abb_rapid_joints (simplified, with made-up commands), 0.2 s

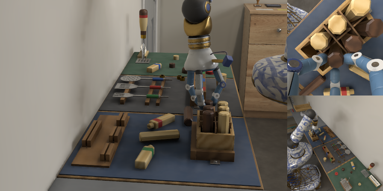R joints -5 43 43 106 -27 45 42, 385 305 111, -13 10 -99, 94 33 -9, 25, tips 0 -23 146, 20 13 146, -14 8 144. Torso joints 575. Base. Camera 411 1467 512, 11 -94 -32, -99 -12 0
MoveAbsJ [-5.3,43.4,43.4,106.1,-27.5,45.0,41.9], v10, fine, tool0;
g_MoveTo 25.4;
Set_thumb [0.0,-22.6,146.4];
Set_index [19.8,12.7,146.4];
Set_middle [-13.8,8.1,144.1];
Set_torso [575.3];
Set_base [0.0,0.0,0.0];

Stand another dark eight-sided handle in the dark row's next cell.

MoveAbsJ [-5.6,43.8,43.1,106.1,-27.8,44.7,42.0], v20, fine, tool0;
g_MoveTo 10.8;
Set_thumb [0.0,-20.6,145.4];
Set_index [17.8,9.7,145.4];
Set_middle [-14.7,8.6,144.7];
Set_base [0.0,0.1,0.0];
